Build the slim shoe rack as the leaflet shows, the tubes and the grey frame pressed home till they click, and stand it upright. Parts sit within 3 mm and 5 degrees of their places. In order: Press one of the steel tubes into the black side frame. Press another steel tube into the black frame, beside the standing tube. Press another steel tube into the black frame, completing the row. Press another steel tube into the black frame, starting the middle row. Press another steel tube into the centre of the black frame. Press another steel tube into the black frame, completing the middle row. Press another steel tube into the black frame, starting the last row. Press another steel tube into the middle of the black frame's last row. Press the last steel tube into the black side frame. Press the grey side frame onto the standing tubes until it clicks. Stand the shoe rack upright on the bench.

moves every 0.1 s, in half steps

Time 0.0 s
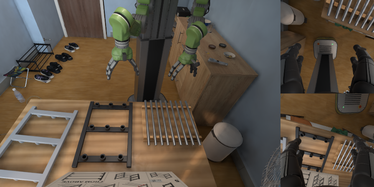C544 R485615401500600500595500531126t518426647i518574647m482574647r482426647e503579471 L571630423500600500405500469126t518574647i518426647m482426647r482574647e595583495

R502498502 L502500502
B500497497
B502488491
L498498502 B503477481
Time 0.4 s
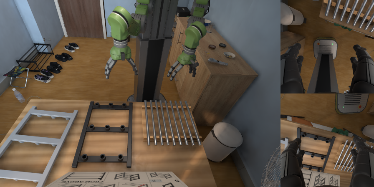C544 R482615401499600500596501529126t518426647i518574647m482574647r482426647e501579471 L568630422499600500404499471126t518574647i518426647m482426647r482574647e593583494

R492502500 B505465472
B505456464
B506448459
B506444455
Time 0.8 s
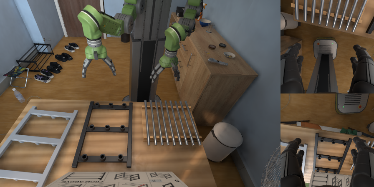C544 R456615400500600500598500521126t518426647i518574647m482574647r482426647e481579468 L544630414500600500402500479126t518574647i518426647m482426647r482574647e574583482

B507443454
B506445455
B505449459
B505456464
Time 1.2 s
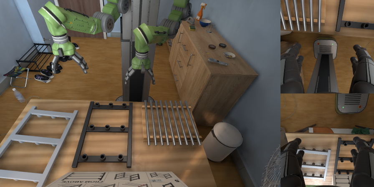C544 R416616405500600500600500507126t518426647i518574647m482574647r482426647e454579468 L505630406500600500400500493126t518574647i518426647m482426647r482574647e548583471

B504466471
B503477480
B502488490
hold
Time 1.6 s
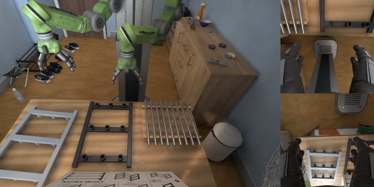C544 R402616408500600500600500501126t518426647i518574647m482574647r482426647e442579470 L491630404501600500400501499126t518574647i518426647m482426647r482574647e536583466

hold
hold
hold
hold
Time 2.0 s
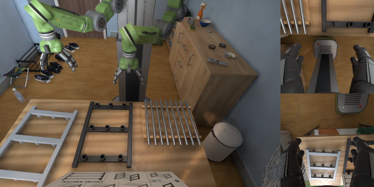C544 R404615408500600500600500502126t518426647i518574647m482574647r482426647e442579469 L493630404500600500400500498126t518574647i518426647m482426647r482574647e536583466

hold
hold
hold
hold
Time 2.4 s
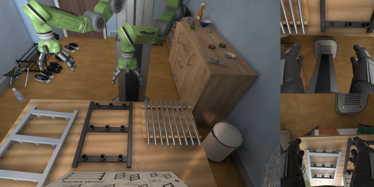C544 R403615408500600500600500502126t518426647i518574647m482574647r482426647e441579469 L492630404500600500400500498126t518574647i518426647m482426647r482574647e535583466

R504498502500506500500t500501500i500499500m500499500r500501500 L512500490494496498500t500499500i500501500m500501500r500499500
R502498500500512500500t500507500i500494500m500494500r500506500 L519502475488492494500t500493500i500507500m500507500r500493500
R502498494500522500500t500512500i500488500m500488500r500512500 L534506451478486487500t500488500i500512500m500512500r500488500
R503496486500530500500t500511500i500489500m500489500r500511500 L549506430469480483500t500489500i500512500m500512500r500488500
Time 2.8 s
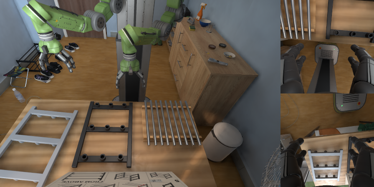C544 R404615407500600500600500490114t518435647i518565647m482565647r482435647e441578469 L497631396507599490401506491114t518565647i518435647m482435647r482565647e535584465

R503494476500536500500t500509499i500489499m500489499r500511499 L557502414459476482500t500491500i500511500m500511500r500489500
R505494466500540500500t500506500i500489500m500489500r500511500e489502472 L561494408455476482500t500494500i500511500m500511500r500489500e502514500
R510492454498540502500t500505500i500489500m500489500r500511500 L562484406451476482500t500495500i500511500m500511500r500489500
R510492444498540502500t500505500i500488500m500488500r500512500 L559478408449478484500t500495500i500511500m500511500r500489500
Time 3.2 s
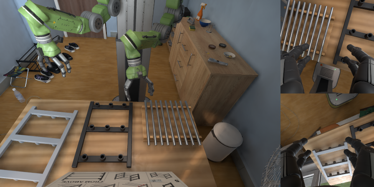C544 R405614398500600500593500463093t518443647i518552647m482552647r482448647e439578464 L510630376523590462405512471093t518557647i518448647m482448647r482552647e536588464

R510490434500540500500t500506500i500489500m500489500r500511500 L557470408448482488500t500493500i500511500m500511500r500489500
R511488426500542500500t500508500i500489500m500489500r500511500e482484437 L555462408446484490500t500492500i500511500m500511500r500489500e502512498
R513488418498540500500t500509500i500495500m500495500r500505500 L553454410444486492500t500492500i500511500m500511500r500489500
R513488412498540500500t500509500i500495500m500495500r500505500 L549448412442490494500t500492500i500512500m500512500r500488500
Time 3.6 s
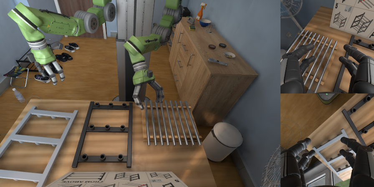C544 R407613382500600501578500437073t518453647i518542647m482542647r482458647e436574451 L521621356534569436410504457071t518548647i518460647m482460647r482540647e536591463

R513486410498540500500t500509500 L545440414442496496500t500491500i500512500m500512500r500488500
R515486411498540502500t500501500i500492499m500492499r500508499 L543436416442500498500t500491500i500512500m500512500r500488500
R515486413498540502500t500516498i500472494m500472494r500528494 L539430419440506498500t500490500i500511500m500511500r500489500
R513486412496540502500t500503500i500501500m500501500r500499500 L537428421440512500500t500488500i500506500m500506500r500494500
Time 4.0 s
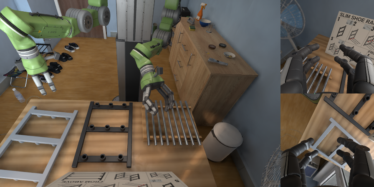C544 R409610363500600502557501418046t518464646i518526645m482526645r482474645e433567436 L529607338534538414409489460047t518536647i518474647m482474647r482526647e538595462

R513488418496540500500i500506501m500506501r500494501 L533424423440522502500t500488500i500504500m500504500r500496500
R511490426496540500500 L529430427444532502500t500498499i500503499m500503499r500497499
R510490440498536500500 L522448443456540502500t500490496i500518494m500518494r500482494
R508492454498532502500e498484458 L520468457468544503500t500497500i500501500m500501500r500499500
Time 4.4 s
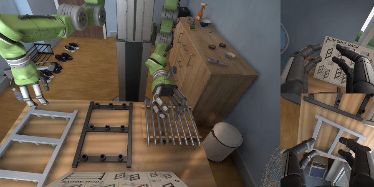C544 R411609349500600501535501406060t518462647i518538647m482538647r482462647e432559422 L533595324515509402404478483033t518529646i518479646m482479646r482521646e542599460

R507494466498526502500e499494466 L515482467478542503500e514490495
R505494480498518500500i500501500m500501500r500499500 L511494478488532504500t500499502
R502496492498510500500 L510500492494518502500
R500496498498508500500 L514496507498510502500i500498500m500498500r500502500
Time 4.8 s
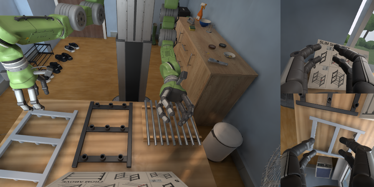C544 R412608344500600501520501402061t518461647i518539647m482539647r482461647e431557418 L535593318493499400403475507030t518524647i518477647m482477647r482523647e545591458

R500498498498506500500 L514496511500510502500
R500498498498506500500 L510498510502512502500e509414486
R502498496500506500500 L504506506504514502500e508468490
R504498496500508500500 L504510500504514502500
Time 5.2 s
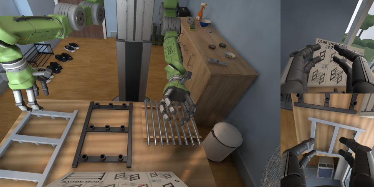C544 R412608343500600500516500401061t518461647i518539647m482539647r482461647e431557417 L536594320486500401404474513031t518523647i518477647m482477647r482523647e547575457

R504496494500508502500 L506506498502512502500e509484484
R502500498500506502500 L506508500502512502500
R500496498500506500500 L506508502504512502500
R500496498498508500500 L506504502504512502500e509494484
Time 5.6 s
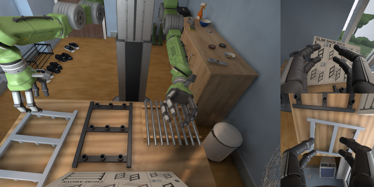C544 R412608341500600501511501401061t518461647i518539647m482539647r482461647e431556416 L537596319477502403406472521031t518523647i518477647m482477647r482524647e548571454

R502496496498512500500 L514516509510518502500
R504500496500518500500 L523536519522530507500
R502492492500524500500 L533544529532540509500
R504500498500520500500 L540560546544542512500
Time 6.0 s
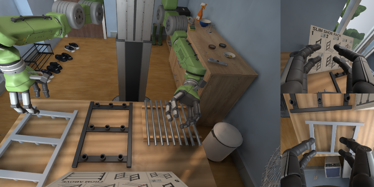C544 R412607340500600500497500400061t518461647i518539647m482539647r482461647e431554414 L541604323455516412415463537031t518523647i518477647m482477647r482524647e553571452

R502498500500514500500 L546558558552540512500
R502498502e500508494 L549550570560536510500
Re500504496 L551540580562532506500e541494474
L555530586564528502500
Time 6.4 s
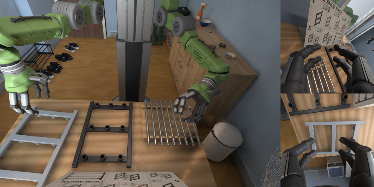C544 R412607339500600500493500400061t518461647i518539647m482539647r482461647e431555414 L549614336436540434426445538031t518523647i518477647m482477647r482524647e561570448

L561524590566524498500
L569510589564518492500
L573502587563514486500
L579494581559510480500
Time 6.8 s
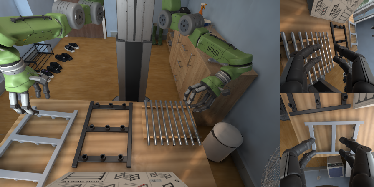C544 R412607339500600500493500400061t518461647i518539647m482539647r482461647e431554414 L566618357433569471426435516031t518523647i518476647m482477647r482524647e569566443

R500498504 L583488575553508476500
L582484563545504476500
L574484551537500475500
L553486534525500481500
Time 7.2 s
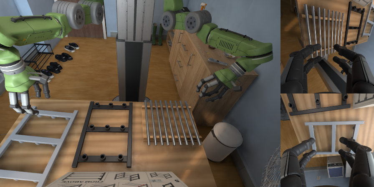C544 R412607339500600500493500400061t518461647i518539647m482539647r482461647e431554414 L583616370447584494416446499031t518523647i518476647m482476647r482524647e574561440

L531490521515500487500
L514494511
hold
L498498502500502500500
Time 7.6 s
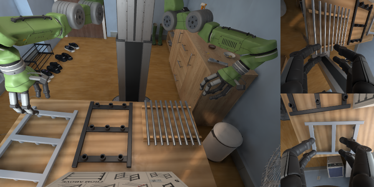C544 R412607339500600500493500400061t518461647i518539647m482539647r482461647e431554414 L586616372450587498414450497031t518523647i518476647m482477647r482524647e575559439

hold
hold
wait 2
R500498506 L498498504
L496496504
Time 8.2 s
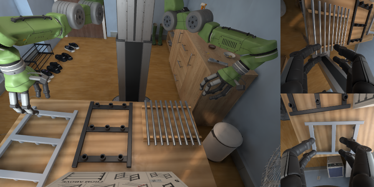C544 R412607339500600500493500400061t518461647i518539647m482539647r482461647e431554414 L586616372450587498413450497031t518523647i518476647m482477647r482524647e575559438

hold
R498496504
hold
hold
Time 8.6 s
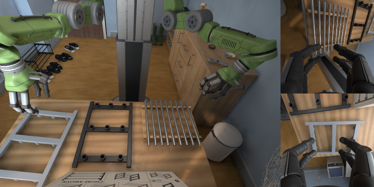C544 R412607340500600500493500400061t518461647i518539647m482539647r482461647e431554414 L585615372450587498413450497031t518523647i518476647m482477647r482524647e575559439

R500502502 L500502504
R500512502e500514498 L500512504e502518496
R500526504e500530498 L500526504e502534496
R500540504e500542498 L498540502e502546496
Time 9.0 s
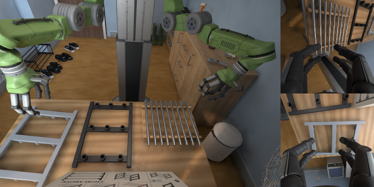C544 R412610340500600500493500400061t518461647i518539647m482539647r482461647e431558414 L585619372450587499413450497031t518523647i518476647m482477647r482524647e575563439

R500548502e500548498 L500548500e502550496
R500558502e500554498 L500558502e502556496
R500556502e500554498 L500556502e502554496
R500550504e500550498 L498552504e500550496
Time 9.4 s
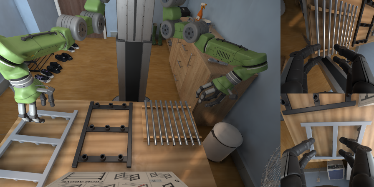C544 R412622340500600501493500400061t518461647i518539647m482539647r482461647e431569414 L585630372450586498414450497031t518523647i518476647m482477647r482524647e575574439

R500544504e500544498 L498544502e500546496
R500542504e500542498 L500540504e500544496
R500540502e500540498 L500538502e502542496
R500540502e500542498 L500540502e502542496
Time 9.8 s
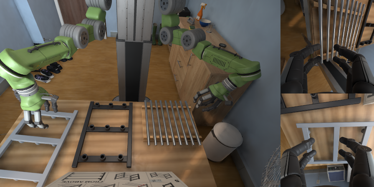C544 R412631340500600500493500400061t518461647i518539647m482539647r482461647e431578414 L585639372450587498414450497031t518523647i518476647m482476647r482524647e575583439

R500540502e500542498 L498542502e500542496
R500542504e500542498 L500540502e500542496
R500540504e500540498 L500538502e500542496
R500534504e500536498 L500534504e500538496
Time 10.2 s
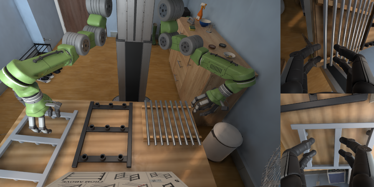C544 R412640340500600500493500400061t518461647i518539647m482539647r482461647e431587414 L585648372450587498413450497031t518523647i518476647m482476647r482524647e575592438

R500522502e498530496 L498524504e502530496
Re500514496
Re498504496 Le502504494
hold
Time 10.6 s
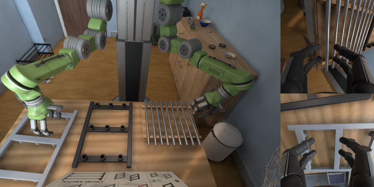C544 R412643340500600500493500400061t518461647i518539647m482539647r482461647e431590414 L585651372450587498413450497031t518523647i518476647m482477647r482524647e575595439

hold
hold
L486526499t500496500i500503500m500503500r500497500
L472548499t500495500i500505500m500505500r500495500
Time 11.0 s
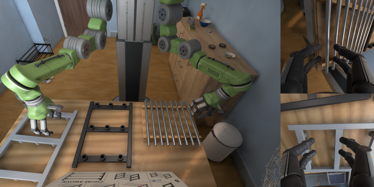C544 R412643340500600500493500400061t518461647i518539647m482539647r482461647e431591414 L583655372450586499414450497028t518522647i518478647m482478647r482523647e575596439

L472546501t500495500
L482526501t500495500i500505500m500505500r500495500
Lt500495500i500505500m500505500r500495500
Lt500495500i500505500m500505500r500495500
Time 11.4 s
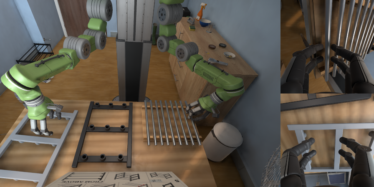C544 R412643340500600500493500400061t518461647i518539647m482539647r482461647e431591414 L580660372450587499413450497016t518515647i518483647m482483647r482517647e572601439

Lt500495500i500505500m500505500r500495500
Lt500495500i500505500m500505500r500495500
Lt500499500i500505500m500505500r500495500
Lt500498500i500501500m500501500r500499500
L500500502t500489494i500515493m500515493r500486493
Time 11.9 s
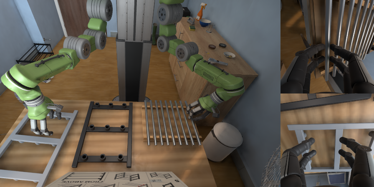C544 R412643340500600500493500400061t518461647i518539647m482539647r482461647e431591414 L580659372450587498413450497010t518513648i518487647m482487647r482513647e572601439

Lt500478489i500528485m500528485r500472485
Lt500472483i500536476m500536476r500463476
L500496502t500473485i500535478m500535478r500465478
L500484502498500500500t500474485
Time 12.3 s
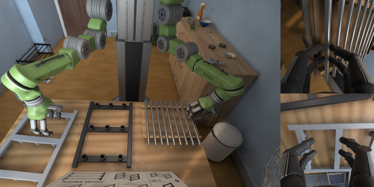C544 R412643340500600500493500400061t518461647i518539647m482539647r482461647e431591414 L580659372450587498413450498006t518511646i518488646m482489646r482511646e572601439

L494468498494500500500i500535478
L476446491480502503500m500535478
L455432482466506505500
L431434473460508506500
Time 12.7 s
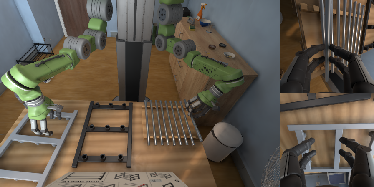C544 R412643340500600501493501400061t518461647i518539647m482539647r482461647e431591414 L574648368448584485414449508006t518511646i518488646m482489646r482511646e569599444

L415446465460508506500
L407458459462508507500
L406466456466506507500
L406472454470506507500
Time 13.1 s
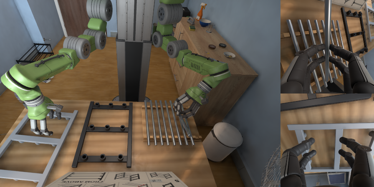C544 R412643340500600501493501400061t518461647i518539647m482539647r482461647e431591414 L557640360444577469417450524006t518510646i518488646m482489646r482511646e561603450

L406476454472506505500
L404478454472504505500
L402480456472504505500
L402482456474504505500
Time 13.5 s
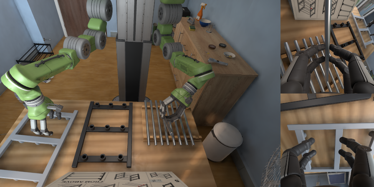C544 R412643340500600500493500400061t518461647i518539647m482539647r482461647e431591414 L534635349440567455420454538006t518510646i518488646m482489646r482511646e555607451

L404484454474504505500
L404484454476504505500
L404486454476504505500
L402486454474504505500
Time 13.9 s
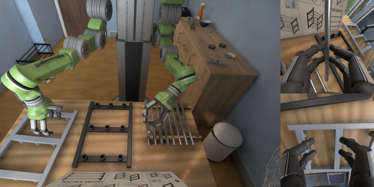C544 R412643340500600500493500400061t518461647i518539647m482539647r482461647e431591414 L516632340437558448422458547006t518510646i518488646m482489646r482511646e550610449

L402486454474504503500
L402486456474504503500
L402488454474504505500
L402490456474504505500
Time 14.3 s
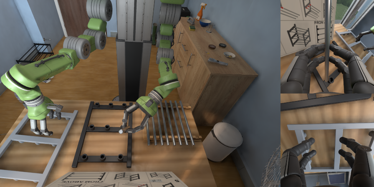C544 R412643340500600500493500400061t518461647i518539647m482539647r482461647e431591414 L493628329433544440426466558006t518510646i518488646m482489646r482511646e544613444

L402488456472504505500
L402490456470504505500
L402492456468504505500
L399494460464506505500
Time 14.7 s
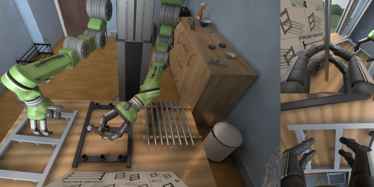C544 R412643340500600500493500400061t518461647i518539647m482539647r482461647e431591414 L472626319430528435429478567006t518510646i518488646m482489646r482511646e536614436

L401496462458508506500
L411502471454508508500
L429508479454508508500
L456518488466504505500
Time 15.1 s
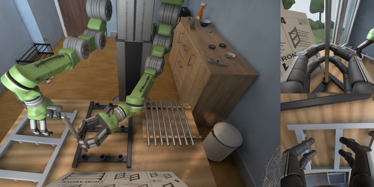C544 R412643340500600500493500400061t518461647i518539647m482539647r482461647e431591414 L454626314425504434434496575006t518510646i518488646m482489646r482511646e528620429

L480518495480502503500
L494512500
hold
hold
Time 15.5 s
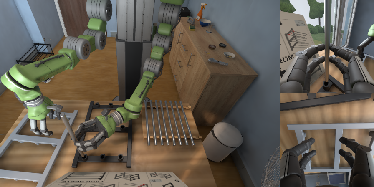C544 R412643340500600500493500400061t518461647i518539647m482539647r482461647e431591414 L452628313425500434434500575006t518510646i518488646m482489646r482511646e527622427

hold
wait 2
L504498504
L506496504
hold
